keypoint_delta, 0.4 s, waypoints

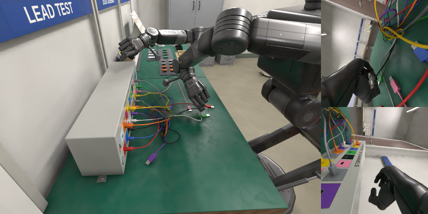R -185 237 716, -83 42 -37, 21 -38 -90, 6, tips 17 32 106, 18 62 108, 6 43 74, -10 40 66, -21 39 59. L 168 404 566, 53 79 -29, 14 26 96, 4, tips 18 -33 106, 19 -60 108, 7 -45 63, -10 -43 56, -22 -42 51. Base. Camera 431, -1 56 83, 100 2 0

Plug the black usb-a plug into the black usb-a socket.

R500500500501499496499502504t500499500i500500500m500500500r500500500l500500500 L500501493502499507505503515t501491496i501509495m500500500r500501500l500500500
